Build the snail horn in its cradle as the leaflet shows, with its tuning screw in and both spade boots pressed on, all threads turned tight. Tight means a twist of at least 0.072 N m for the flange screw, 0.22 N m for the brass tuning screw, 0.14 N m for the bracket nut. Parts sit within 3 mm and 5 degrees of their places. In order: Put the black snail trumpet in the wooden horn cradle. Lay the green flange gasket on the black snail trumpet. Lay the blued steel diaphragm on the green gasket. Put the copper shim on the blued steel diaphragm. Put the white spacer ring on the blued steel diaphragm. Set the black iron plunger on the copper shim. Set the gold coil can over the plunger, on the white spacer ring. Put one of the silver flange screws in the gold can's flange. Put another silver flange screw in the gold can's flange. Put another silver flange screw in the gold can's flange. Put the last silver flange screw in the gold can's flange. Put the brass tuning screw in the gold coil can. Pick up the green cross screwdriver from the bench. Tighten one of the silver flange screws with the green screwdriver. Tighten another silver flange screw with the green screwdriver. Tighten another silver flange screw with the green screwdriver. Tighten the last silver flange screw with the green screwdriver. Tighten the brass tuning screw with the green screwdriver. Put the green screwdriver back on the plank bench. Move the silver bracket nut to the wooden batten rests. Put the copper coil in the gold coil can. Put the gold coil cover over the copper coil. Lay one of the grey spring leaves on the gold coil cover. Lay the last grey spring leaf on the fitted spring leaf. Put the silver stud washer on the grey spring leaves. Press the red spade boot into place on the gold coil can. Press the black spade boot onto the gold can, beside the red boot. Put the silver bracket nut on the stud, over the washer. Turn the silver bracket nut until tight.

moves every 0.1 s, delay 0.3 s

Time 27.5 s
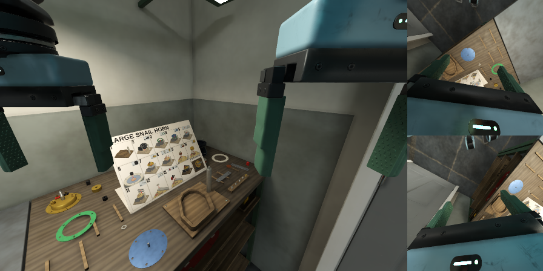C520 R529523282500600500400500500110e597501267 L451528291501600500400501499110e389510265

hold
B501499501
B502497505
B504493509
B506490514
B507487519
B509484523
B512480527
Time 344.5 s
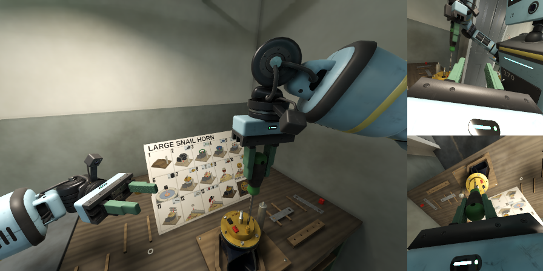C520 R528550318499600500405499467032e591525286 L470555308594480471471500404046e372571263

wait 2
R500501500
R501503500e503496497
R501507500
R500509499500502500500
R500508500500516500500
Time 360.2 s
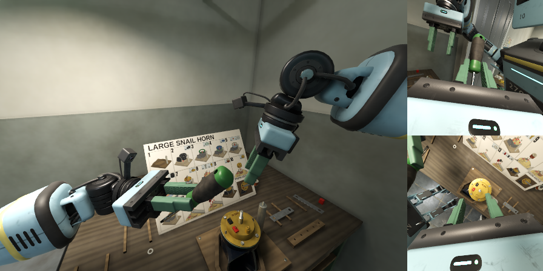C520 R524555323475597507529501596046e604521278 L495548301593478471470500404027e381570273

R496526505498500491500
R499513501
R499505500
hold
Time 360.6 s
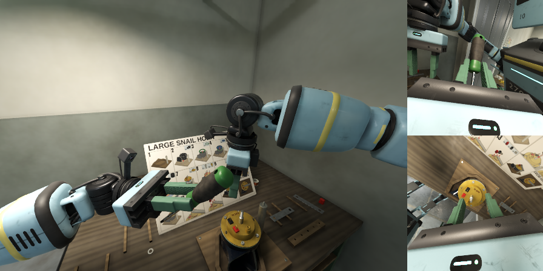C520 R520572331497600500528501596046e586524287 L495548301593478471470500404027e381570273

R500500500
B500500499
B501499492
B502497478
B502496462
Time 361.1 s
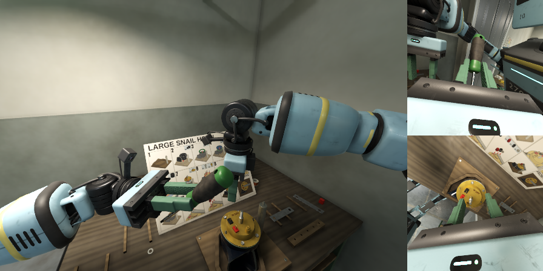C520 R519574331500600500528500596046e583525288 L495548301593478471470500404027e381570273

B503494449
B504493438
B505492432
B505491429
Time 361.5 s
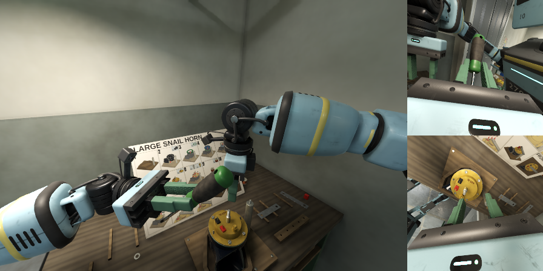C520 R519574331500600500529500596046e581525290 L495548301593478471470500404027e380570270

B505491431
B504492437
B503494445
B502496457
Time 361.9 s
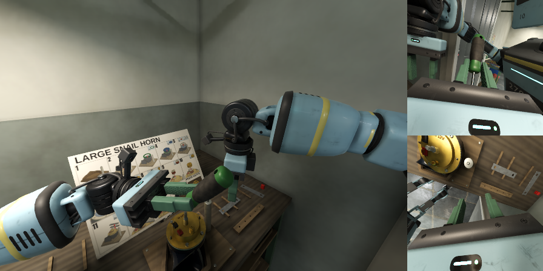C520 R519574331499600500529500596046e581525290 L495548301593478471470500404027e379570269

B502497472
B501498488
hold
hold
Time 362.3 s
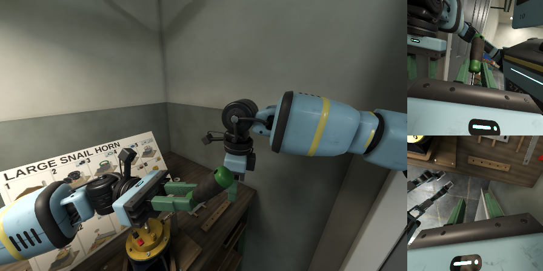C520 R519574331499600500528500596046e582525289 L495548301593478471470500404027e380570272

hold
hold
hold
L490500494499497502500
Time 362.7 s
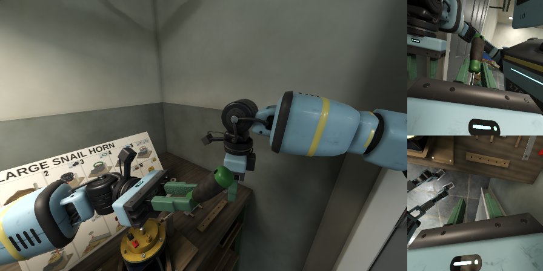C520 R519574331500600500528500596046e584525288 L495548301593478471470500404027e381570273

L477500487498493504500
L465500481498490506500
L458500478498488508500
L454501477497487509500
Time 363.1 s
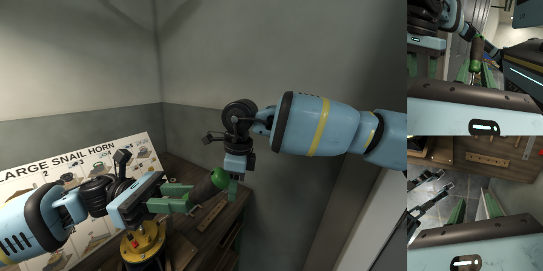C520 R519574331499600500528500596046e583525288 L492548299595479475474498404027e379570271

L453502478497487509500
L452502479497487509500
L451503480497486509500
L449504481497486509500
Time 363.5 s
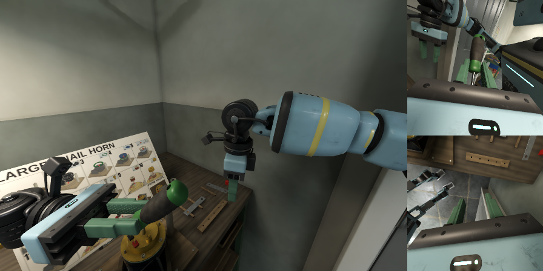C520 R519574331499600500528500596046e584525288 L474548290599490494493492401027e362563249

L448505483496487509500e497481420
L447506485496487509500e506484425
L447507487497487509500e513485433
L446509490497486509500e517487440
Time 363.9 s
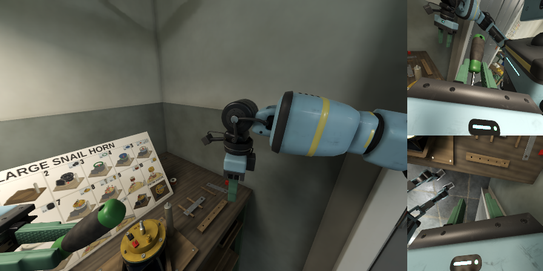C520 R519574331499600500528500596046e584525288 L452550281599504515516488402027e353553215

L445510492497486509500
L443511494496486509500
L443512497496487509500
L442513500497486509500
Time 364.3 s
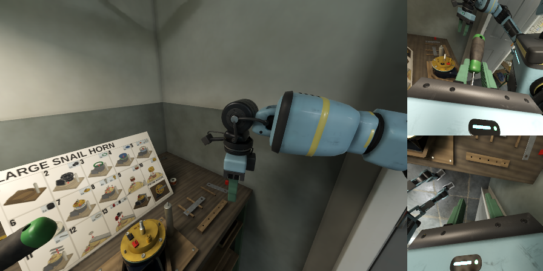C520 R519574331499600500528500596046e584525288 L429553276592517535538486408027e358546185

L443515503497486510500
L444517506496486510500
L444517509496486509500
L444518513497486509500
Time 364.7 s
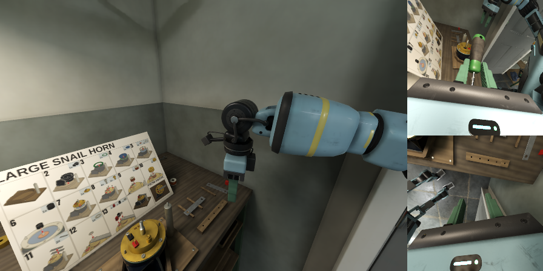C520 R519575331499600500528500596046e584525288 L404559274580531552558488419027e366541170

L446520516497486509500
L448521519497486509500
L448521522497487509500
L451520525498490507500
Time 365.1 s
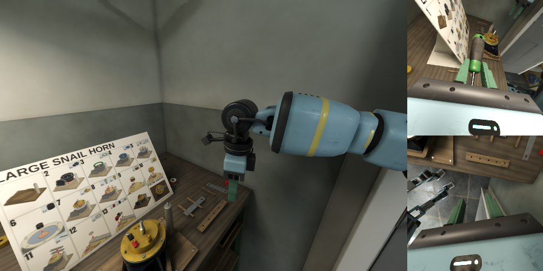C520 R519575331500600500528500596046e584525288 L380566278562544565574493433027e368537168

L454520528499493504500
L458522532
L463522536
L469521541
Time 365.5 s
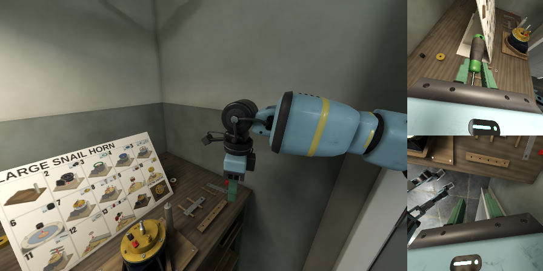C520 R519575331500600500528500596046e583525288 L358575288546552572585499447027e364536176

L475521545
L485522549
L495521551
L506519552
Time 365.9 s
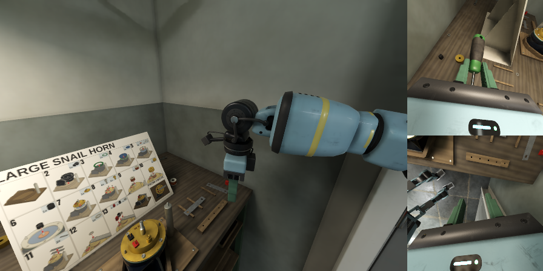C520 R519575331500600500528500596046e584525288 L343584303544553573586500448027e356543194

L514517552
L521515552
L526513550
L530512548
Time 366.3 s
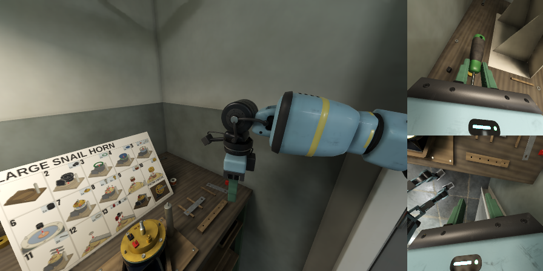C520 R519575331500600500528500596046e584525288 L341593324544553572586500448027e353553215

L532511545
L533509544e512508537
L534510543
L533510542
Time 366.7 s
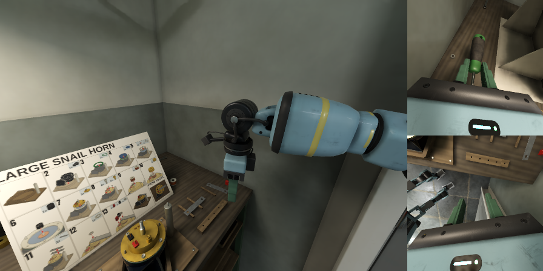C520 R519575331500600500528500596046e584525288 L352599346544553572586499448027e356562233

L533513541
L527516534
L520519524
L511519513
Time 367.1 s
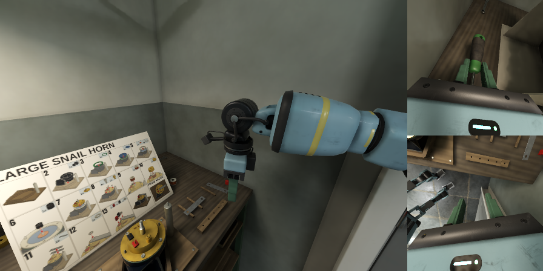C520 R519574331500600500528500596046e584525288 L366603365544553572585499448027e362566249

L505516506
L501508502
hold
L500500499
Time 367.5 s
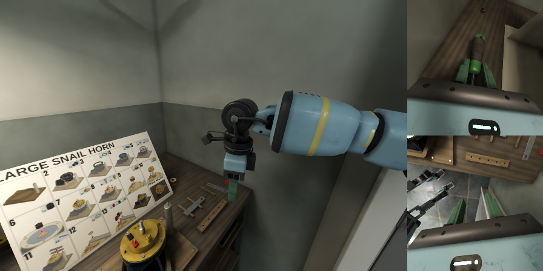C520 R519574331500600500528500596046e583525288 L374611374544553573586500448027e370571260

hold
hold
hold
L499501499500500501500
L499503499
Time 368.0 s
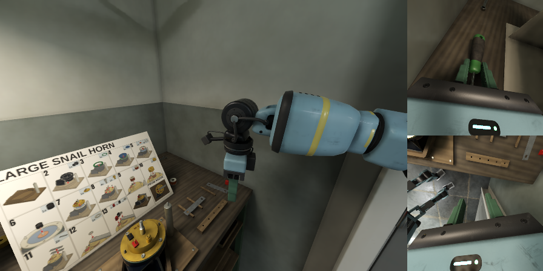C520 R519574331500600500528500596046e584525288 L374612374544553573586500448027e371572261

L500505500
L500505500
L500505500
L500500500
hold
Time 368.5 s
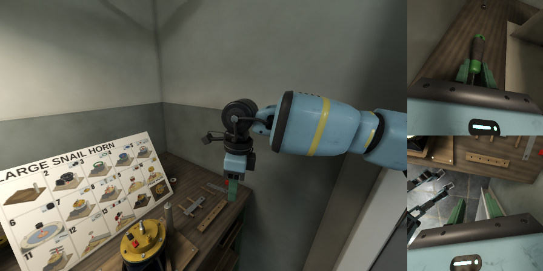C520 R519574331500600500528500596046e584525288 L374613374543553573586500448027e371572261

hold
hold
hold
hold
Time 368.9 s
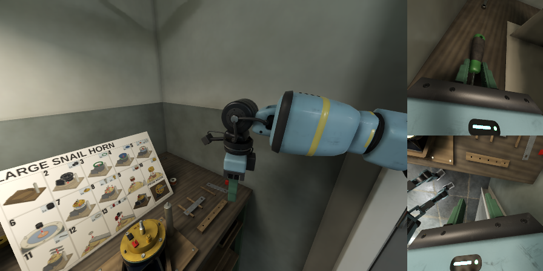C520 R519574331500600500528500596046e584525288 L374613374544553573586500448027e371572261

L500500500500500500510
L500500500500500500507
hold
hold
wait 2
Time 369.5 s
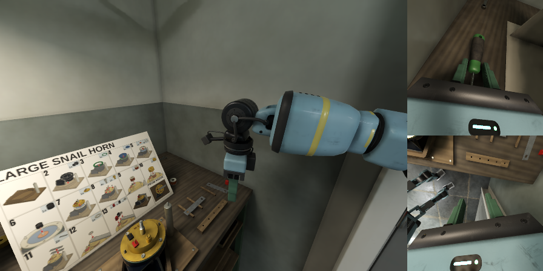C520 R519574331500600500528500596046e584525288 L374613374543553573586500448034e371572261

L499492499
L498484498
L495477495499499500500
L491476491498496500495
L484480487496487501500
L478487483494479502500
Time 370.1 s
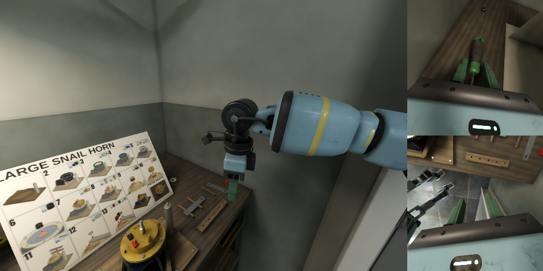C520 R519574331500600500528500596046e584525288 L373610373543553573586500449034e370571260

L474493482494476501500
L472499483494475501500
L470504487492475501500e494484489
L466506492492473501500
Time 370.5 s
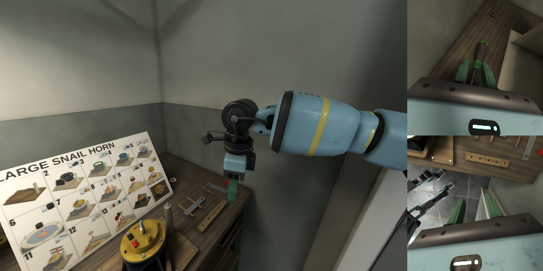C520 R519574331500600500528500596046e584525288 L367602368529558576594499465029e363563250

L466507498493477501500
L473508505496485501500
L480508508498493501500
L487507508
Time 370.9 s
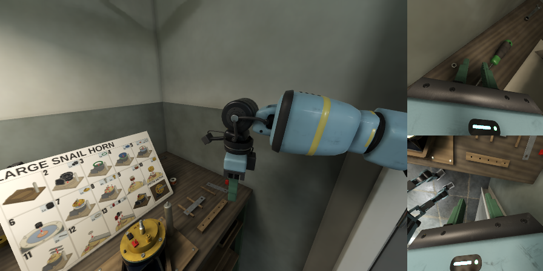C520 R519574331500600500528500596046e584524288 L353602362499566575600499502029e359556245

L492503505500499500500
L497501502
hold
hold
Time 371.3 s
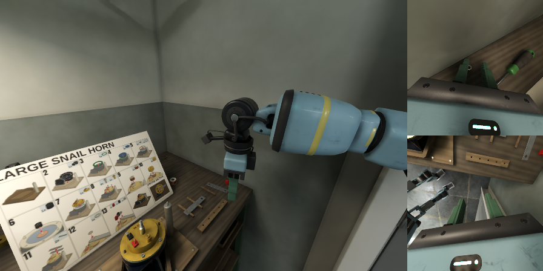C520 R519574331500600500528500596046e584524288 L344605364489569571599500516029e362557250

L497508501499499500500
L495516501499497500500
L496519501500497500500
L499517501500498500500
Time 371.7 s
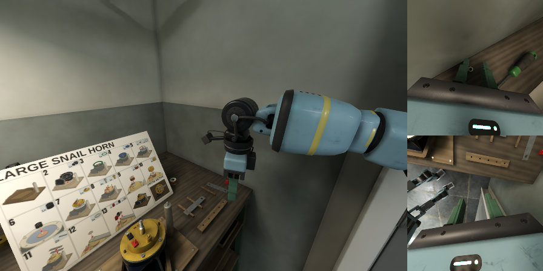C520 R519574331500600500528500596046e584524288 L343606365488569571599500517029e362557250

L499513500
L500507500
L500504499
L501504499
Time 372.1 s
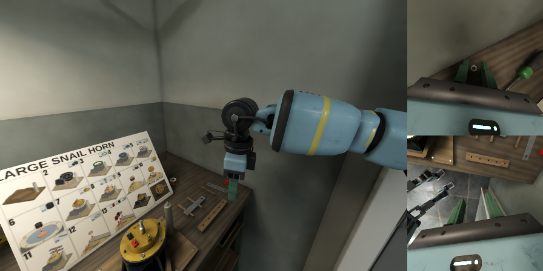C520 R519574331500600500528500596046e584524288 L342614365486570570598500520029e363559252

hold
hold
hold
L500504500499500500472
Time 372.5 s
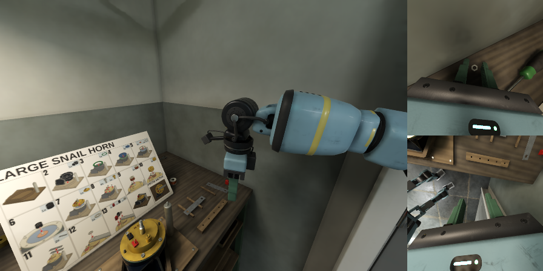C520 R519574331500600500528500596046e583524288 L342615365485569571598500521028e363560253

hold
hold
L497504499
hold
L498504499499500501500
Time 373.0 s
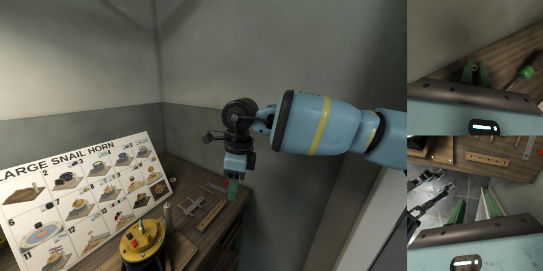C520 R519574331499600500528500596046e583524288 L342615365486569571598499520012e363560253

hold
hold
L498492493
L499481485
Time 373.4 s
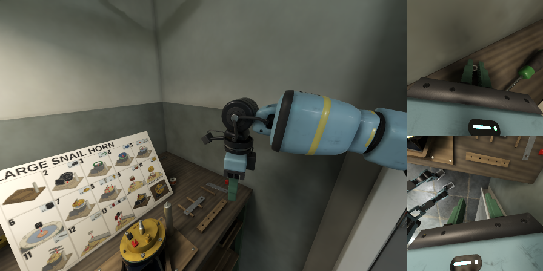C520 R519574331499600500528500596046e583524288 L342615366486569571598500520012e363560253

L501472472
L501472459
L500476450
L501482446500501500500
L503486444500505500500
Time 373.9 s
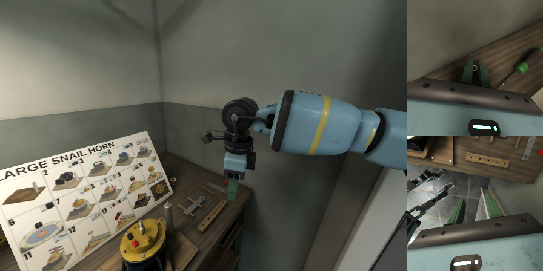C520 R519574331500600500528500596046e584524288 L343608359485570570598500520012e360557245

L507489443500510499500
L513491443499519499500
L519492444499526499500e502503444
L525493446499529499500e505506451
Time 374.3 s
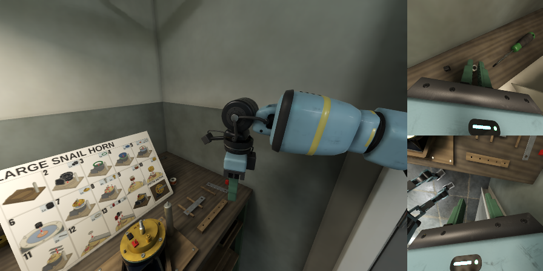C520 R519574331499600500528500596046e584524288 L343600336487569571598501518012e353555221

L531494448500530499500e508509457
L537496451500530499500e509509464
L542497453500531500500e509510470
L547497457500531500500e508508477
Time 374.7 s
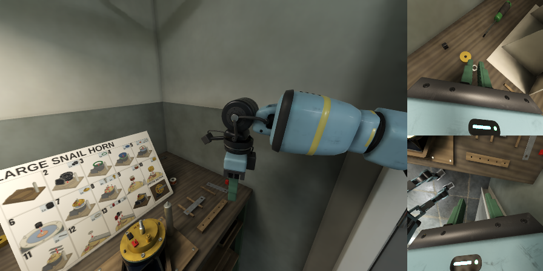C520 R519574331499600500528500596046e584524288 L353596310514570570598500480012e355558193

L551499460499531499500e506507484
L554501465499530499500e503504493
L555503471499530499500e500502500
L558505477500530499500e497500509
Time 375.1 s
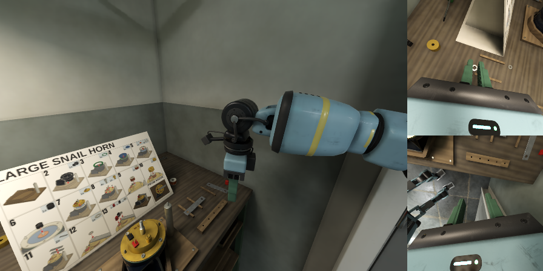C520 R519574331499600500528500596046e584525288 L369595292539570560583501444012e358561183

L559507483500530499500e493498519
L559510489500530499500e490497531
L558512493499529499500
L556514497500526499500
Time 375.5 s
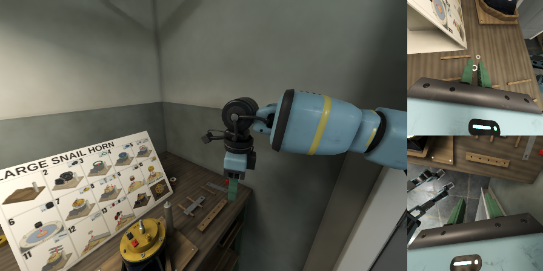C520 R519574331500600500528500596046e584524288 L396597279563570534547501412012e358561185

L553518500500521499500
L543521502500512500500
L530523503
L516521502
